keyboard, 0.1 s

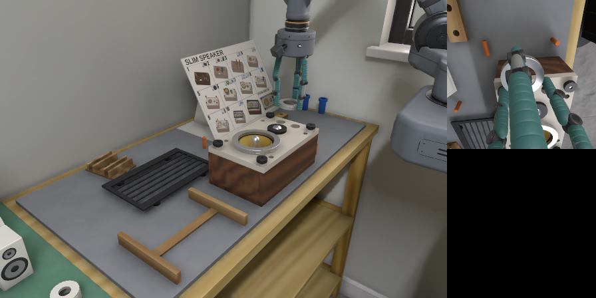R 194 361 986, 0 100 0, 100 0 1, 64. Base. Camera 524, 0 47 89, 100 0 0

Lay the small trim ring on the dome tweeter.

> a9 r9 s19 q1 x8
